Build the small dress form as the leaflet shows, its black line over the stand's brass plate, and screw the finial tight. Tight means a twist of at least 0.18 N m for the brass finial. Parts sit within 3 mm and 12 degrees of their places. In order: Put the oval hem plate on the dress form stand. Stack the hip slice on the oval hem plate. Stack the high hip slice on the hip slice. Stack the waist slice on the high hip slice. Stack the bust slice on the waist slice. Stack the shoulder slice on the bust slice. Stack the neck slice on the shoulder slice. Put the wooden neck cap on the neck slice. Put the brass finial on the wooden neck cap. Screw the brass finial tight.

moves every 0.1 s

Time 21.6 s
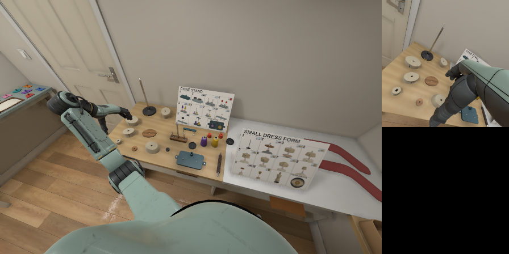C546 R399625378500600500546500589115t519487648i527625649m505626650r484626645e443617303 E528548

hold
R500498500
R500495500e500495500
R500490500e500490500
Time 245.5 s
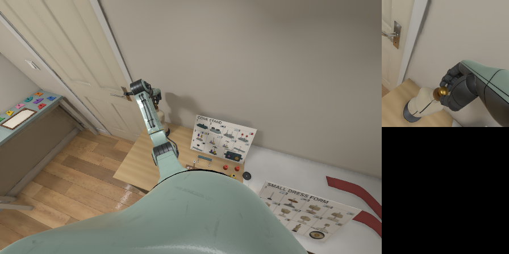C553 R439654417500600501515499599017t514538647i532575650m507574649r487552568e473632316 E512554

R501506500499503500500t503506499i499496499m500498499
R501505500499505500500t500499500i500501500m500501500
R501504500499507500500
R500503500499508499500t501499500i500501500m500501500
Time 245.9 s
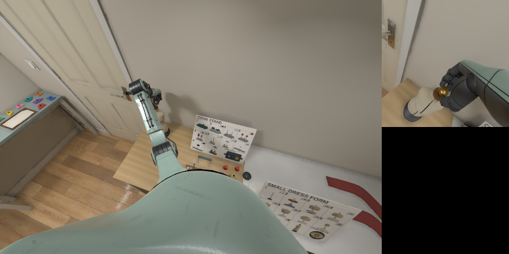C553 R439655417499600500523500597021t514535648i533577650m507575649r487552568e473631316 E512554

R500499500500509499500m500501500
R500496500500509500500t501498500i500502500m500503500
Rt503494500i499507499m500506500r500498503
Rt505493501m500506501r500499506
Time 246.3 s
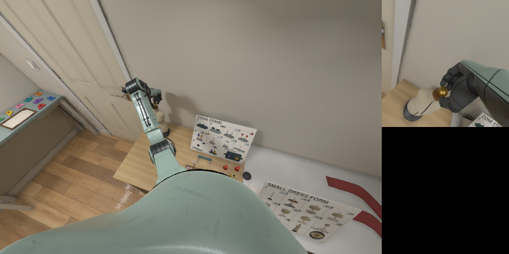C553 R439654417500600500532500595029t515531648i532581650m508579649r487551569e471630317 E512554

R500500500t504495501i499504500m500505501r500499506
Rt503499501r500499507
Rt502503500m501499500r500498507
Ri499497500
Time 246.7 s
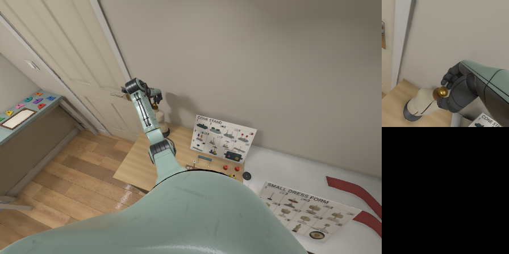C553 R439654417500600500532500595033t519530649i531583650m508582650r487549578e470630316 E512554

R500499499t501506499m500498499r500499502
Rt500501500i500499500m500499500r500500501
Rt500503500i500497500m500496500
Rt500502501i500496501
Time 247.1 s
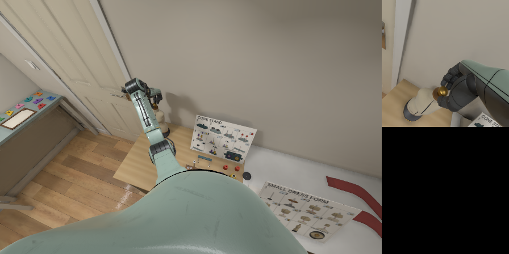C553 R439654417500600500532500595029t520533648i531581650m508580649r487549580e470630316 E512554

Rt500503500i500495500m500496500
Rt500504500i500495500m500496500
Rt499500500i500499499m500496500
Rt500505499i499496499m500499500r500500499
Rt501518495i498490497m499494497r500500497
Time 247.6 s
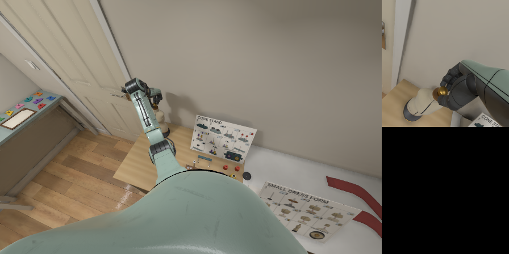C553 R439654417500600500532500595022t520535649i531577650m508575650r487549580e470630316 E512554

Rt502524492i498487496m499491495r500500496
Rt502522493m499491496
R500501500i498487496r500500497
R500503500r500500497
R500505500r500500497
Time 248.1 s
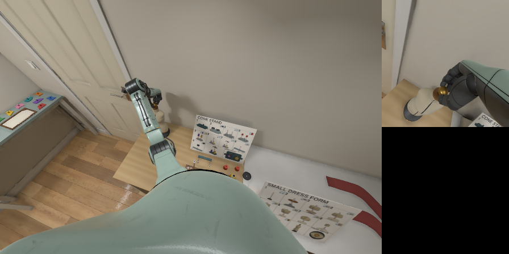C553 R439654417500600500532500595019t519537648i531577650m507574648r487549575e470630316 E512554

R500507500500501500500t503524492i498486496m500492497r500500497
R500507500500505500500t503527490i498484495m500490496r500501497
R500507500499510500500t504529489i498483495m500489496r500501497
R500507500499512499500r500501497
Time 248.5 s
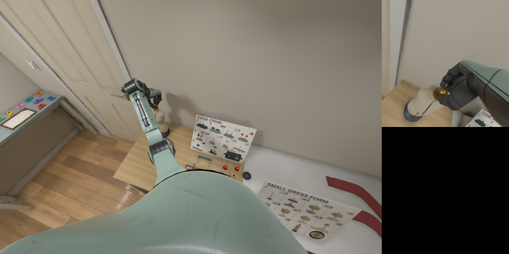C553 R439654417499600501539500592018t518538648i531576650m507574648r487550571e469629317 E512554

R500507500499511499500t505528490r500501497
R500507500499511500500t506527490
R501507500499512500500t507526491i497485495m500489496r500501498
R501507500499512499500t508525492i497487496m500490496r500501499
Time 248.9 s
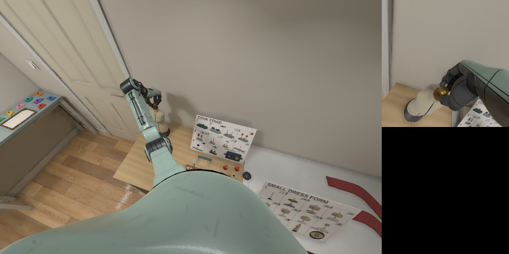C553 R439654417499600501554500584018t515538648i532575650m508574649r487551568e466626318 E512554

R501507500499512499500t510524492
R501507499t511523493i497488496
Rt512522493i497489496m500490496
hold
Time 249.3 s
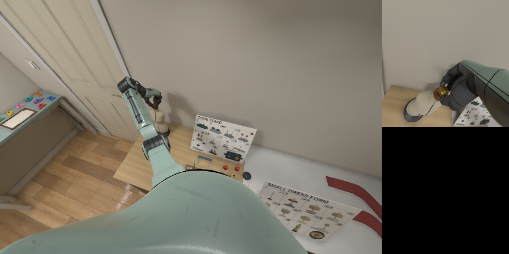C553 R439654417500600501562499579018t515538648i532575650m508575649r487551567e465624319 E512554

R501507500499501500500t512521494
R500506500499502500500t509516496i497490498m499493498
R500506500499503500500t503505499i499497499m500498499
R500506501499505500500t499500500i500499500m500501500
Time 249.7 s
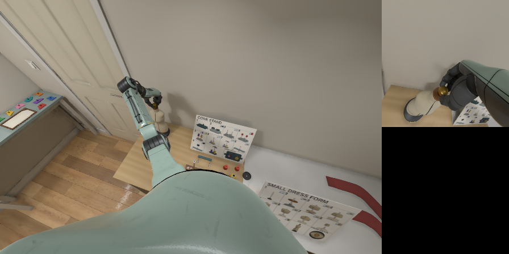C553 R439654417499600501563500577018t515537648i532576650m508574649r487551567e464623320 E512554

R500505500499507499500t500499500i500500499
R500502500499508499500i500501500m500502501
R500498500500509500500t501500500m500502500
R500496500500508500500t501498500i500503500m500503500
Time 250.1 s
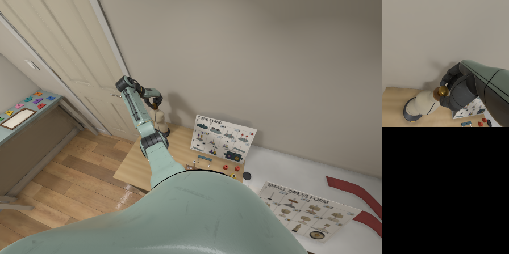C553 R439655417500600500572500569023t514535648i532578650m508576649r487551567e463620321 E512554

R500496500500505500500t502494500i499506500m500506500r500499504
Rt504493500r500499506
Rt503496501i499503500m500504501r500499507
R500500500t503499501r500499507
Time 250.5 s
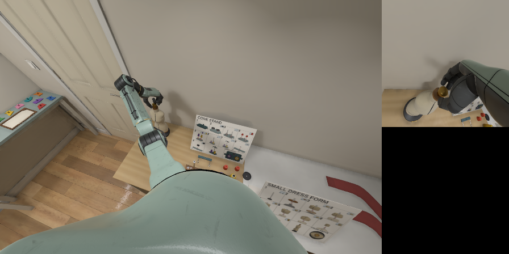C553 R439654417500600500575500566035t518529648i531583650m508582649r487550573e462619322 E512554

R500500500500498500500i499499500r500499506
R500500500500485500500t501501500r500498504
R501500500500472500500r500499502
R502501499500466500500r500499501
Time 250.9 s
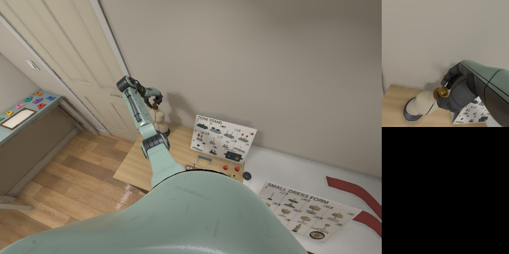C553 R439654417500600500559500581034t519529649i531583650m508583650r487548579e465624319 E512554

R502500500500465500500r500500501
R502500501500466501500
R501500501500468501500
R501500500500480501500
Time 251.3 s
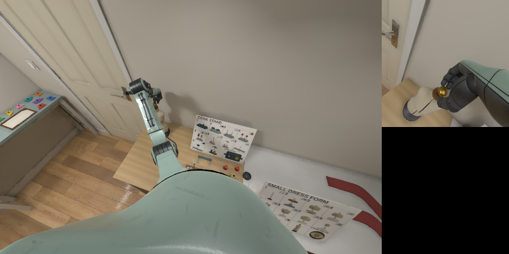C553 R439654417501600500511500599034t519530649i531582650m508583650r487548580e474632316 E512554

R500500500500493501500
hold
hold
Rt500502500i500498500m500498500
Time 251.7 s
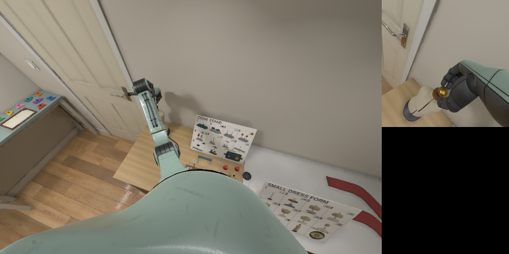C553 R439654417500600500505500600034t519530649i531582650m508583650r487548580e475632316 E512554

Rt500504499m500498499
Rt500502500m500499500
R500500499t500504500i500496500m500496500
Rt500503500i500495500
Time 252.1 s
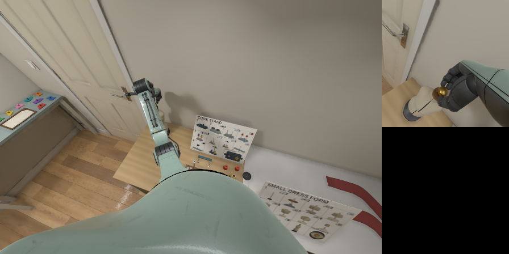C553 R439654417500600500505500600028t519533649i531580650m508581650r487548580e475632316 E512554

Rt500504500i500495500m500495500
Rt500504500i500499500m500495500
Rt500499500m500495500
Rt501507498i499494498m500497498r500500499
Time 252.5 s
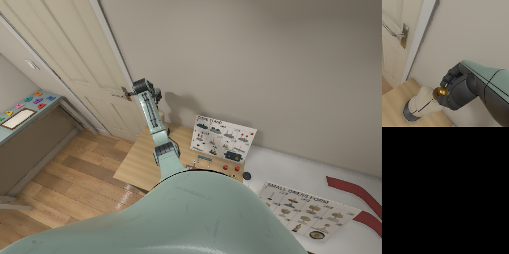C553 R439654417500600500505500600023t519534649i531579651m508575650r487548580e475632316 E512554

Rt502518494i499488496m500493496r500500497
R500501500t502522493i498486496m499492496r500500496
R500501500t502522493
R500503500m499492497r500500497
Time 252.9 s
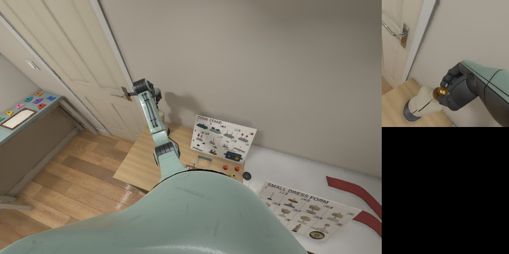C553 R439654417500600500505500600019t519537648i531577650m507573649r487548576e475632316 E512554

R500505500i498487496m500493497r500500497
R500507500t503523493i498486496r500500497
R500507500500505499500t503526491i498484495m500491496r500501497
R500507500499510499500t504529490i498483495m500490496r500501497
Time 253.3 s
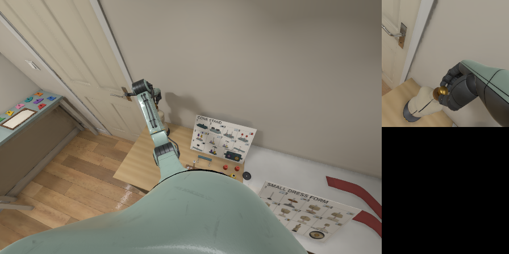C553 R439654418500600501510499599018t518537648i531576650m508573648r487549572e474633316 E512554

R500507500499511500500t504529489i497483494r500501497
R500507500499511500500r500501497
R500507500499512499500t506528490i497484495
R500507500499512499500
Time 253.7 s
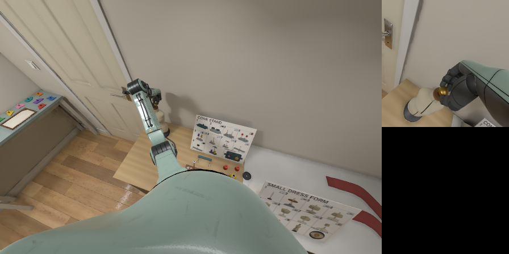C553 R439654417500600500527500596018t515538648i532575650m508574649r487550569e472631316 E512554

R501507499499512499500t509526491i497485495r500502498
R501507499499511500500
R501507500499507500500t511524492i496487496m500490496
hold
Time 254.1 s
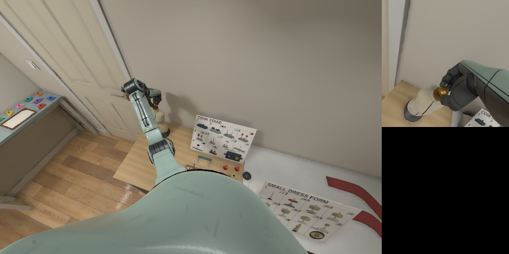C553 R439654417499600501538500592018t514538647i532575650m508574649r487552567e469629317 E512554

Rt512523493
hold
Rt510517495i498490497m499493497
R500506500499503499500t503506499i499496499m500498499
R500506500499506499500t499500500i500501500m500501500
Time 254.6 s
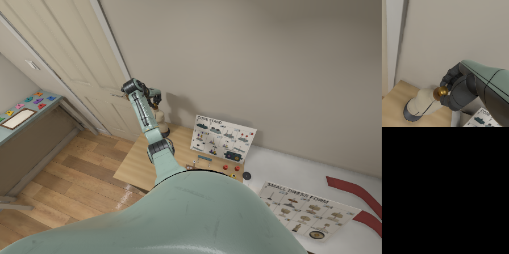C553 R439654417500600500540500591019t514537648i532576650m508575649r487552567e469629317 E512554

R500505500500507500500t500499500
R500502500500508500500i500501500m500501500
R500498500500509500500t501500500m500501500
R500494500500509500500t501498500i500502500m500503500
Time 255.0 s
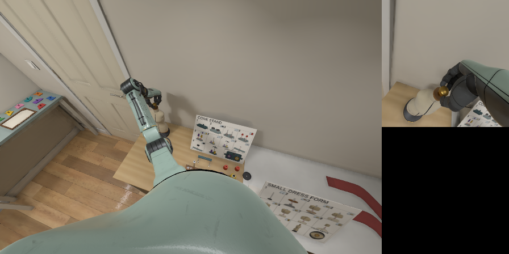C553 R439654417500600500551500586023t513535648i532578650m508577649r487552567e467627317 E512554

R501486500t503493500i499507499m500507500r500498504
R502479499t504489500i499510499m500510500r500497507
R504478494501498502500t504491501i499508500m500508501r500497509
R506482488503495505500t503495501m500505501r500498507
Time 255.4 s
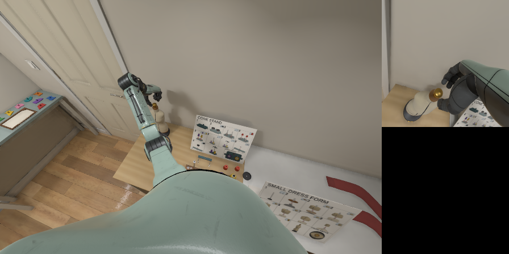C553 R440646415497600502552500586043t518525648i531588650m508586649r487549575e467625318 E512554

R510492480504493509500r500499505
R512501475505492511500r500500503
R513502472505491512500r500500502
R514498470505491513500
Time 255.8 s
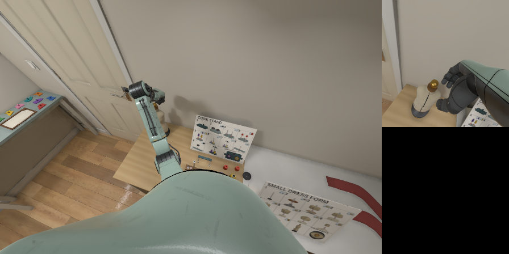C553 R444645404480598509540500591044t519524649i530588650m508588650r487548579e476638309 E512554

R515497469505491513500r500500501
R515497469505492513500
R513497471504493512500t501500500
R511498475503494510500
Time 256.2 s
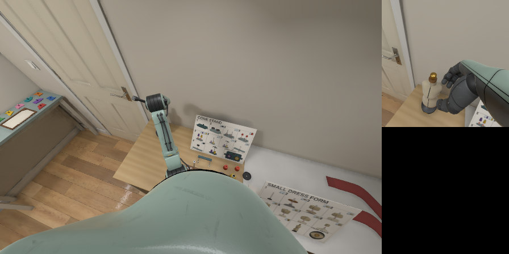C553 R450643392462592513530499595044t519524649i530588650m508588650r487548580e487650296 E512554

R506499484501496506500
R502500495
hold
hold
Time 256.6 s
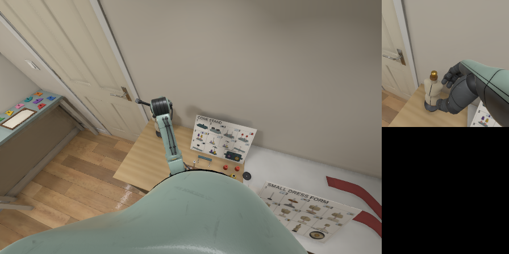C553 R451643389458590512528500596044t520524649i530588650m508588650r487548580e490652292 E512554

hold
hold
hold
hold
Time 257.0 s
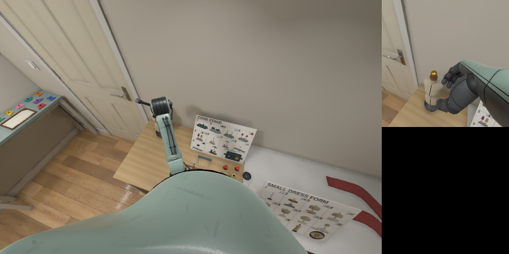C553 R451643389458590512528500596044t520524649i530588650m508588650r487548580e490652292 E512554

hold
hold
hold
hold
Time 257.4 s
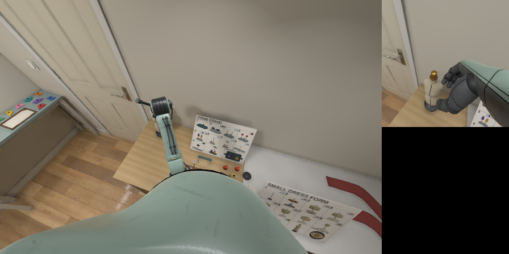C553 R451643389458590512528500596044t520524649i530588650m508588650r487548580e490652292 E512554

hold
hold
hold
hold
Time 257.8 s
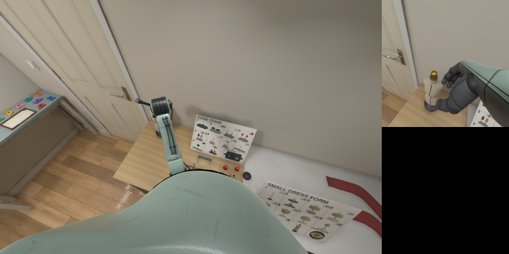C553 R451643389458590512528500596044t520524649i530588650m508588650r487548580e490652292 E512554

done
